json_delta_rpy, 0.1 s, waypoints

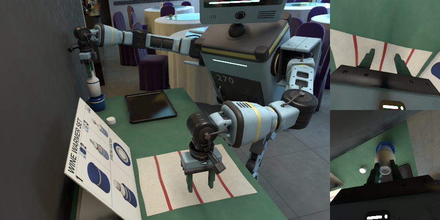R 522 -618 211, -1 0 -100, -70 -72 1, 29. L 658 220 58, 1 -1 -100, 84 -54 1, 56. Base. Camera 1119 570 621, -61 -65 -46, -71 71 -6

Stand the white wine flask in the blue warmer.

{"right": {"position": {"x": -1.9, "y": -0.9, "z": -42.3}, "rotation": {"roll": 0.1, "pitch": 0.0, "yaw": 0.0}, "grip": 0.20}, "left": {"position": {"x": -0.2, "y": 0.0, "z": 0.7}, "rotation": {"roll": 0.1, "pitch": -0.2, "yaw": 0.0}}, "base": {"forward": 0.5, "left": 0.3, "turn_left": 0.0}}
